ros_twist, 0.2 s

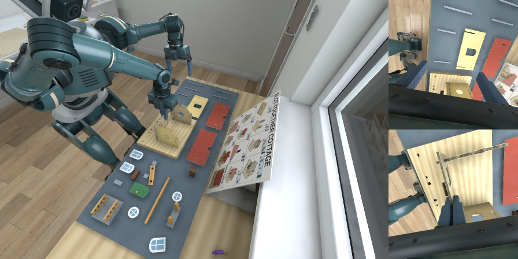R 410 3 122, 1 0 -100, 100 -1 1, 3. L 379 237 207, 15 0 -99, 99 -4 15, 100. Base. Camera 707 -468 679, -20 62 -76, 93 37 5

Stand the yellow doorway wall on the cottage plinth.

right_twist: {linear: {x: -0.001, y: -0.003, z: -0.026}, angular: {x: 0.00, y: 0.00, z: 0.00}}
right_gripper: {position: 0.000}
left_twist: {linear: {x: 0.000, y: 0.000, z: 0.000}, angular: {x: 0.00, y: 0.00, z: 0.00}}
left_gripper: {position: 0.100}
cmd_vel: {linear: {x: 0.000, y: 0.000}, angular: {z: 0.00}}
